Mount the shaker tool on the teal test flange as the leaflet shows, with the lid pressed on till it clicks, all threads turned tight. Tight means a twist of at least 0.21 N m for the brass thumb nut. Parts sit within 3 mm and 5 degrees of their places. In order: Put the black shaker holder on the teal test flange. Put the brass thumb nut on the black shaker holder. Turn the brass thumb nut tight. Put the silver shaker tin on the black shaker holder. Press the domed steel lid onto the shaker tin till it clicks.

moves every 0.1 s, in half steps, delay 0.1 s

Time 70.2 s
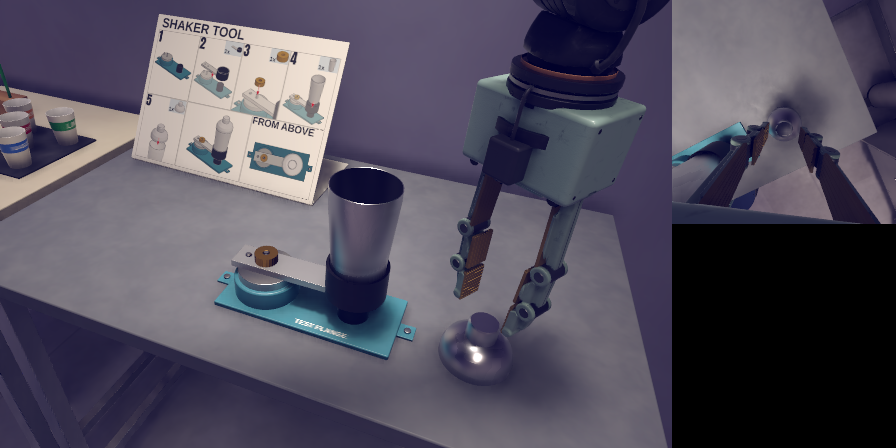C534 R552591350500600500556500417060e456437338

R502550498
R500536498
R500518500
hold
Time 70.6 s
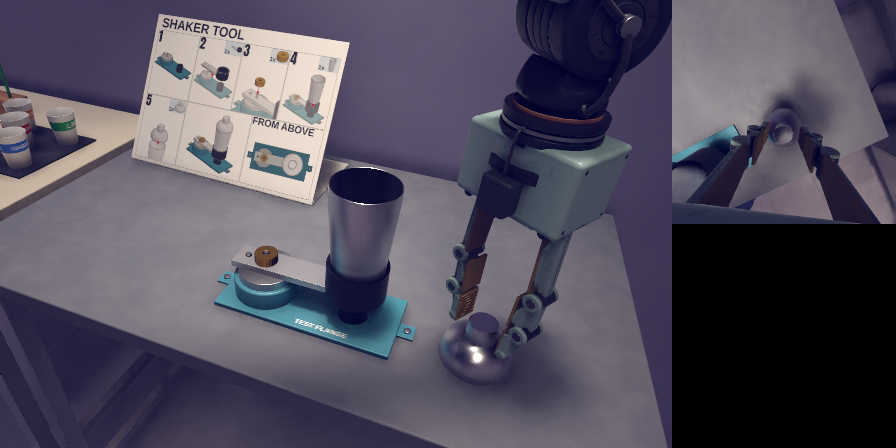C534 R552600350500600500556500417060e460442338

hold
R500500500500500500460
R500502500500500500460
R500500500500500500460
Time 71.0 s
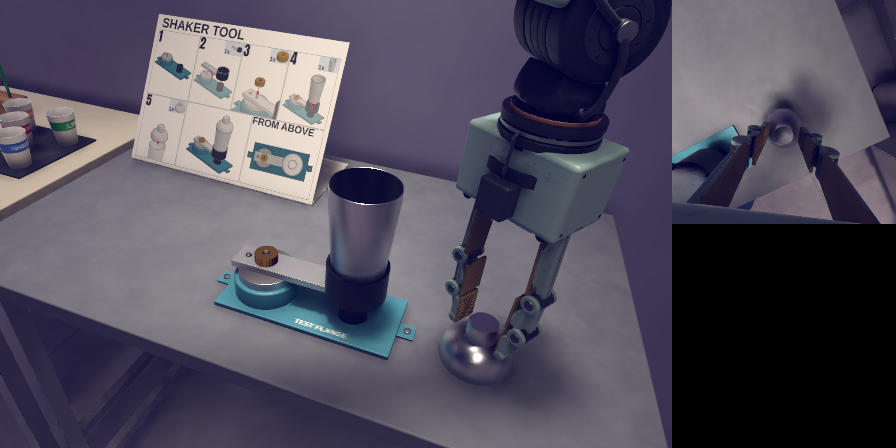C534 R552600350500600500556500417053e460442338

R500500500500500500460
R500500500500500500490
R500500500500500500490
R500498500500500500490
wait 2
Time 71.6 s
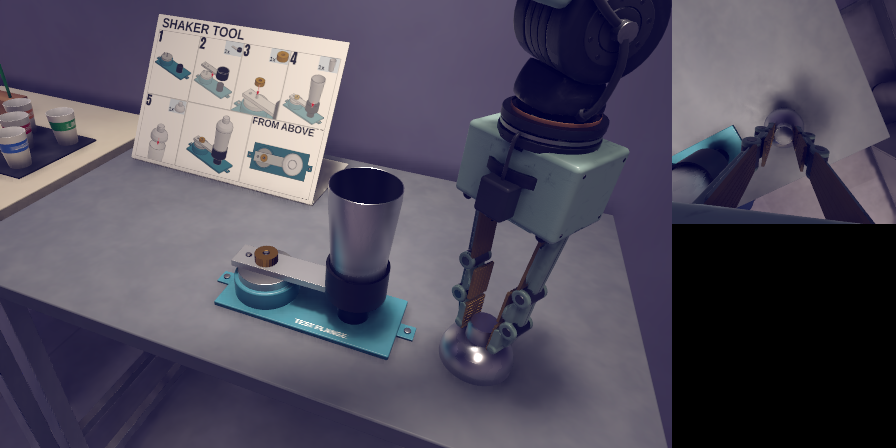C534 R552600350500600500556500417036e460442338

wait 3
R500478500
R498452500
R496422500498500502500
R496410502498500504500
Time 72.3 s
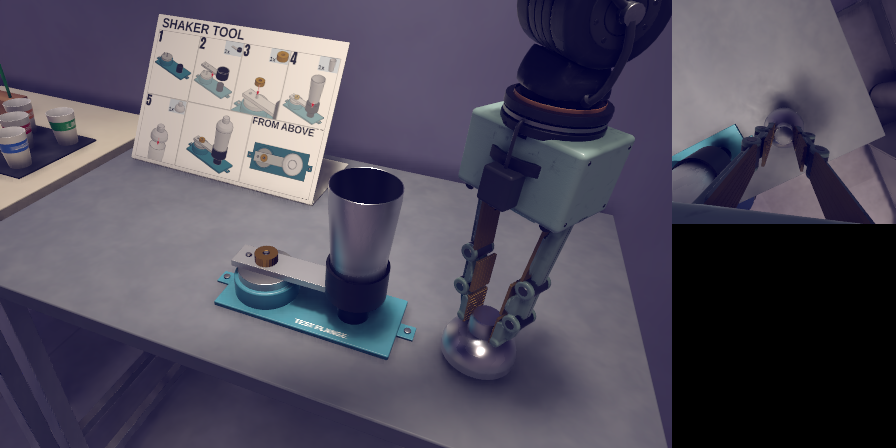C534 R552595350500600500556500417036e458440338

R492400505499500506500
R489398505499500506500
R481400508499500506500
R475402513499500506500
